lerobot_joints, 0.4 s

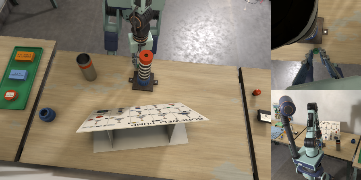R joints -14 34 0 142 -46 0 42, 327 73 34, 6 1 -100, 31 -95 1, 26. Torso joints 366. Base. Camera 799 93 784, -40 -3 -92, -10 99 1
{"j1.pos": -14.1, "j2.pos": 34.0, "j3.pos": 0.0, "j4.pos": 142.0, "j5.pos": -46.2, "j6.pos": 0.3, "j7.pos": 42.2, "grip.pos": 19, "t1.pos": 366.5, "forward.pos": 0.0, "left.pos": 0.0, "turn_left.pos": 0.0}

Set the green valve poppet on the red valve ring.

{"j1.pos": -14.0, "j2.pos": 34.1, "j3.pos": 0.1, "j4.pos": 142.0, "j5.pos": -46.2, "j6.pos": 0.4, "j7.pos": 42.2, "grip.pos": 6, "t1.pos": 366.5, "forward.pos": -0.1, "left.pos": 0.0, "turn_left.pos": 0.0}
